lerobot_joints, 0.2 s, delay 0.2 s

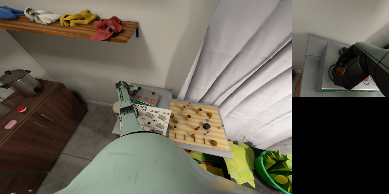R joints -15 42 39 -35 -67 73, 790 106 879, 1 0 -100, 66 -75 1, 32, tips 18 29 148, 31 79 150, 8 80 149, -13 51 67. Torso joints 753. Base. Camera 103 29 1727, 60 -6 -80, -7 -100 2
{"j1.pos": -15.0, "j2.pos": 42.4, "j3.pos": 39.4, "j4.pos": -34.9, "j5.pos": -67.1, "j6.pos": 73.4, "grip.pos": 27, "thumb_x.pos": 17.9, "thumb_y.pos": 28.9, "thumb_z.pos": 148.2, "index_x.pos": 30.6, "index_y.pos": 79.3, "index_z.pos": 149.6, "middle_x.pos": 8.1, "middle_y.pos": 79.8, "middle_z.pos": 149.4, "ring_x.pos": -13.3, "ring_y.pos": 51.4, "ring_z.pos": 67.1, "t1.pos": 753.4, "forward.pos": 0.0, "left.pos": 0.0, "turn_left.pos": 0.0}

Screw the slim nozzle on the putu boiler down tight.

{"j1.pos": -14.6, "j2.pos": 41.4, "j3.pos": 41.4, "j4.pos": -33.6, "j5.pos": -66.2, "j6.pos": 69.9, "grip.pos": 30, "thumb_x.pos": 17.9, "thumb_y.pos": 27.9, "thumb_z.pos": 148.2, "index_x.pos": 30.8, "index_y.pos": 81.2, "index_z.pos": 149.7, "middle_x.pos": 8.1, "middle_y.pos": 80.7, "middle_z.pos": 149.4, "ring_x.pos": -13.3, "ring_y.pos": 51.4, "ring_z.pos": 67.0, "t1.pos": 753.4, "forward.pos": 0.0, "left.pos": 0.0, "turn_left.pos": 0.0}
